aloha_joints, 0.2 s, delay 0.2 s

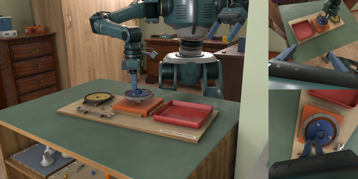R joints 71 48 -81 88 -102 84 -55, 502 -271 87, 0 1 -100, 100 8 0, 12. L joints 60 41 -47 124 76 -84 -172, 422 67 270, 28 -53 -80, -89 -45 -1, 110. Torso joints 401. Base. Camera 1516 -156 396, -95 -11 -30, -10 99 -4
[1.055, 0.714, -0.822, 2.170, 1.334, -1.462, -2.997, 1.00, 1.247, 0.845, -1.417, 1.544, -1.778, 1.470, -0.957, 0.11, 0.401, 0.000, 0.000, 0.000]

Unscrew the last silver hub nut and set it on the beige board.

[1.057, 0.713, -0.822, 2.168, 1.336, -1.463, -2.997, 1.00, 1.292, 0.848, -1.481, 1.544, -1.752, 1.442, -1.827, 0.07, 0.400, 0.000, 0.000, 0.000]
